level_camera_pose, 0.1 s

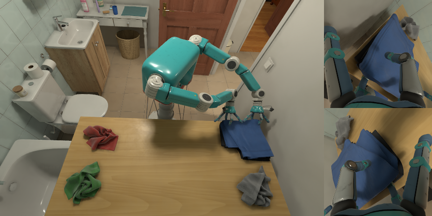R 524 979 555, -2 66 -75, 6 75 65, 44, tips 0 -29 123, 96 0 109, 0 28 123, -95 0 109. L 734 980 561, -1 61 -79, 7 -79 -61, 42, tips 0 29 123, 96 0 108, 0 -26 122, -96 0 109. Base. Camera 1881, 4 82 57, 100 -4 0
R631745389498566425506575565044t500500500i500500500m500500500r500500500 L684745390499561421507421439042t500500500i500500500m500500500r500500500 B500500500

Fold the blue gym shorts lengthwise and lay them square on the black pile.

R631744389498566425506575566043i501500499m500499500r499500500 L684745390498562421507421438055t500499500m500486502r499500500
